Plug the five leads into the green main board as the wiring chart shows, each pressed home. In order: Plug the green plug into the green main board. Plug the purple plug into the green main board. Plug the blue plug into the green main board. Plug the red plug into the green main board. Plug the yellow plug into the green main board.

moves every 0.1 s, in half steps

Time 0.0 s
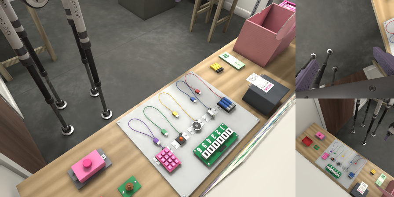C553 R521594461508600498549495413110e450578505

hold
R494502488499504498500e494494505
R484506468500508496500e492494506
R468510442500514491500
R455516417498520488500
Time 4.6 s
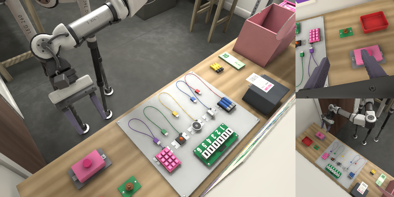C553 R463621321546571447424500435064e496568418

B517543500
B517545500
B517546499
B517546499
B517546500
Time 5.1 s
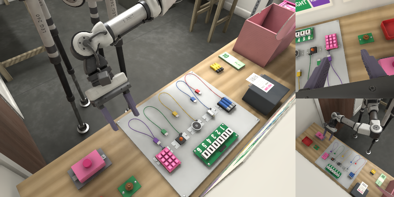C553 R487621324546571447424500435064e520568421

B517545500
B517543500
B516540500
B514537500
B512533500
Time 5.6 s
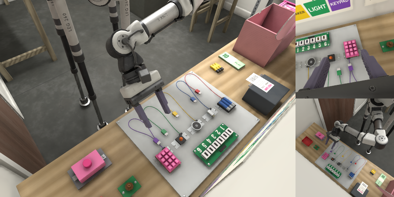C553 R507621326546571447424500435064e542568424

B511529500
B509524500
B507519500
B505513500
B503508500
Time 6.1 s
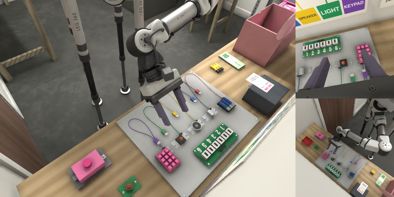C553 R521621328546571447424500435064e554568426

hold
hold
hold
R489524513504500503460
R477550525505500506500
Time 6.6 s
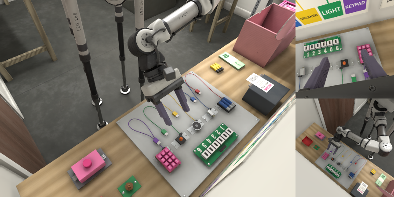C553 R521622329546572447424500435064e555569426

R465578536508500507500
R460590541511498508500
R460600541512498510500
R465598536512498510500
R474578527509500509500
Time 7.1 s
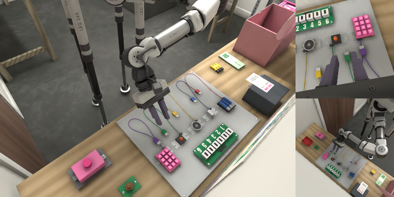C553 R512645338541579454425500434024e555581423

R482552518507500505500e499520494
R491526509
hold
hold
hold
R509508491500498500500
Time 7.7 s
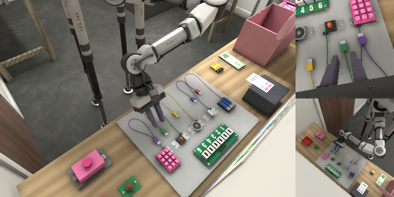C553 R510652341539581456425501434024e555584422

R517516480
R519520477500498500500
R518518482
R510514488
R505512493
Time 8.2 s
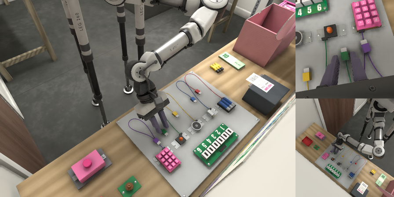C553 R514655337539581457426501433024e554586421

R501510497
R500508500
hold
R500502500
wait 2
R501504502
hold
R500506500
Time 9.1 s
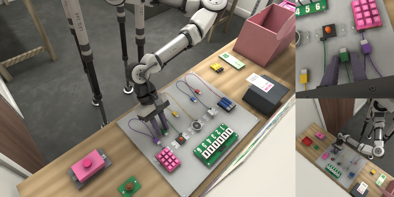C553 R514657336540581456426500433024e554587421

hold
hold
R500504500
R500502500501500502476
hold
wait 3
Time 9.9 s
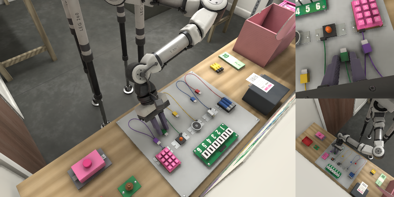C553 R514657336539581457426500433015e554587421

R500502500
hold
hold
R501488497501496506500
R503474496500490513500
R505464493500484522500
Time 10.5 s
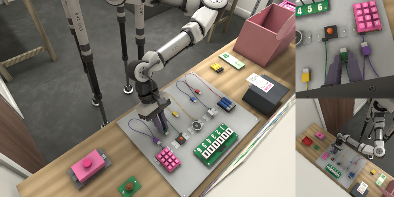C553 R514654336536584459429496430014e555587422

R507464492501480529500
R511466490503478532500
R512468489504476534500
R516470487501476533500
R517474485501476533500
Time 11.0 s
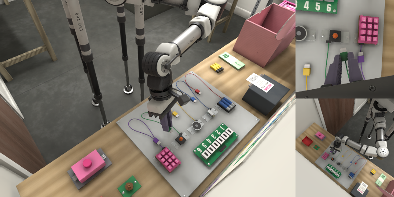C553 R517646333519592466448480417014e556588428

R521476485501478533500
R523478484503478532500
R525480483503478532500
R524482481503476532500
R527484479501476533500
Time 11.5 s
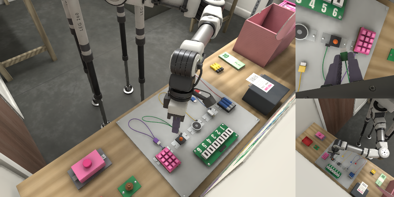C553 R522641329501595470470471409014e556593430

R528486481501476533500
R530488480501478533500
R530490480501478533500
R530492480501476533500
R530496480503476532500
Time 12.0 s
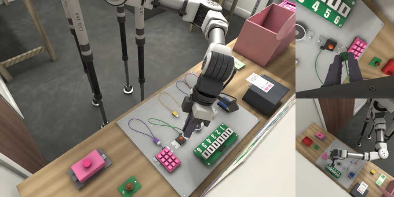C553 R530638324477592468501468405014e555598431

R530498480503476532500
R530498480503478532500
R531500482501478533500
R529502483500476531500
R528506484500476531500
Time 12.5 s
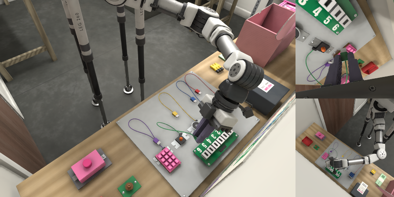C553 R538638319459584463528473408014e554604429

R528506484503476532500
R527508486503478532500
R525510487503476532500
R521512489501476533500
R520514490501476533500
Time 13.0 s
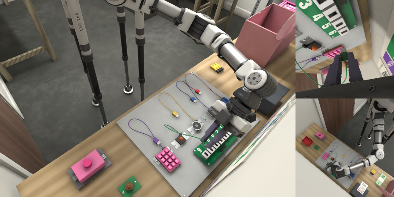C553 R544640316445571455552487416014e551610428

R518516491501478533500
R516516492502478530500
R511518495501482524500
R505520497501488515500
R504514498
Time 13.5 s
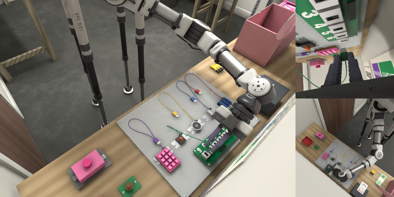C553 R547645314439559447565500424014e549617428

R502506499501498502500
hold
hold
hold
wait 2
R502508499
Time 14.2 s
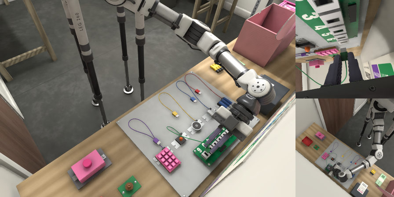C553 R547645314439559447566500424014e549617428

R504516498498500501500
R504518498
R502514499
R500510500
R500512500
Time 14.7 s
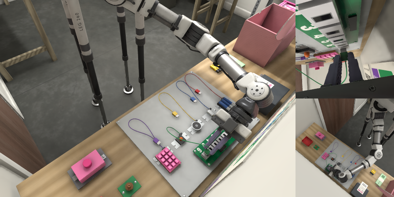C553 R548648314439558447566500424014e548619428

R500514500
R500520500
R499526503
R499530503
hold
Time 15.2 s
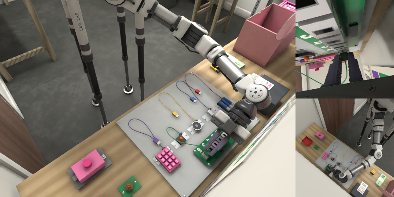C553 R548650314438557446566499425014e547620428

hold
R498512501505500497500
R498504501
R498500501
R499496503
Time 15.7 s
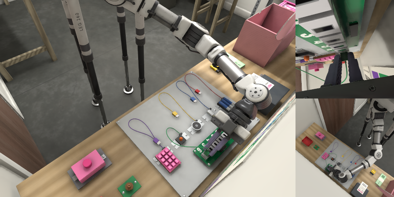C553 R548650314439558446566500425014e547620428

hold
hold
R499502503
R499506503500500500510
R499506503500500500509
hold
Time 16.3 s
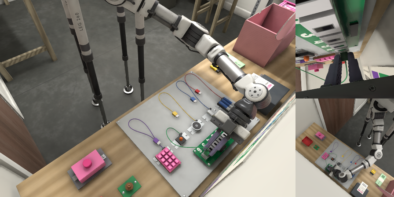C553 R548651314440559446566499425019e547620428

R499506503503502501500
R501498502
R510482511502504495500
R521460519500508487500
R523442522500514478500
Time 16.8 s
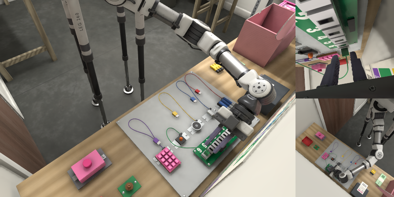C553 R551646317441562449563496423023e549617429

R515434521499520471500
R505430518499524467500
R498426517500524464500
R488426515500524464500
R479428515500524464500
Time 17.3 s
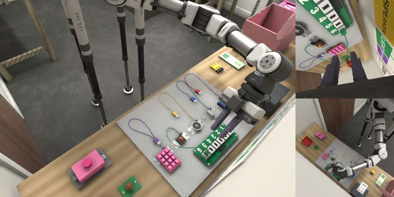C553 R550628321452578459543480412023e554602430

R467432515499524467500e510452502
R458436515499524467500
R452446516500522466500
R447454516500522464500
R439462518500524466500
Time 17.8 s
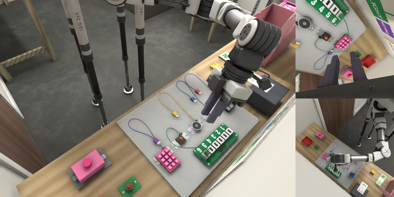C553 R539614325471590466517470406023e556589431

R435472518499524467500
R432484517500524466500
R431494515500524464500
R430504516500524464500
R430516516499524467500
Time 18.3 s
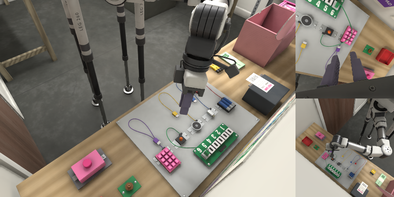C553 R522612329493595470488469406023e556579429

R434528516499522467500
R438536514499522467500
R444546513500524466500
R450554512500524466500
R455562509500524464500
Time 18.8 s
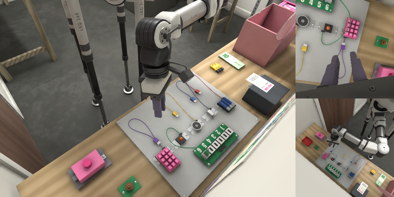C553 R508621332512594469464476410023e555574422

R462568509498522465500
R469574505500522466500
R479576502500524466500
R486576498500524466500
R494574496499522467500
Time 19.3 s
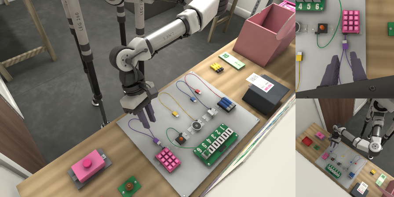C553 R501641333535586464439492421023e550573411

R501570493499520471500
R506562490499516476500
R505540493
hold
R500500500500500500500
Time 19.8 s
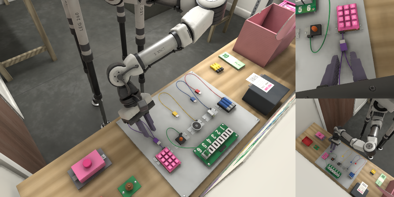C553 R502652331543581460432500427023e547577404

hold
hold
R512508489
R521516480500502500500
R525520478
R518518482
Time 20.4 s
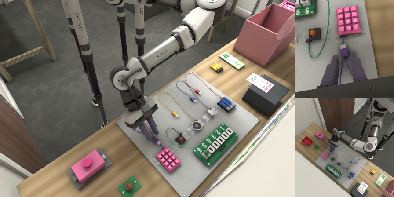C553 R505654329543581460431500428023e547578404

R512514489
R504514495
R502512499
R500510500
hold
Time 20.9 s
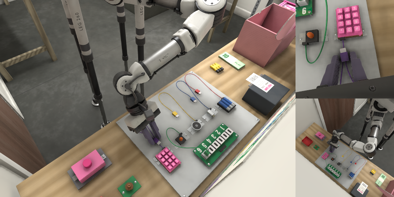C553 R507657327543581459431500428023e547579404

hold
R500506500500500500477
hold
hold
hold
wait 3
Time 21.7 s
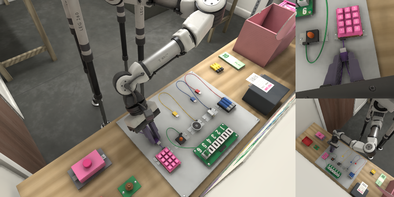C553 R507657327543580459431500428016e547580404

hold
hold
hold
R498472501502496508500
R496440502501490515500
R499416503501484524500
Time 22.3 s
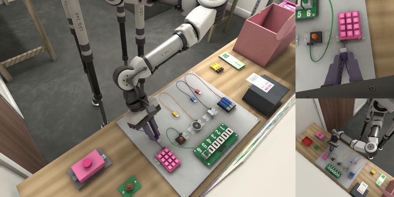C553 R506652327541583461433497426014e548577406

R502416504500478531500
R509418500500476536500
R514424497500476536500
R521428498502476535500
R526434498502476535500
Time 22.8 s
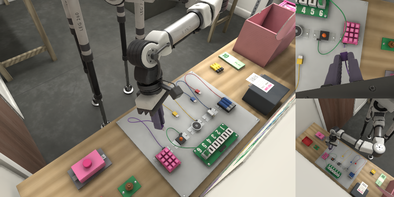C553 R509630327520593468455480413014e553574416

R533440499500476534500
R539448498500476534500
R546456497500478536500
R551462494502478535500
R555472494502476535500
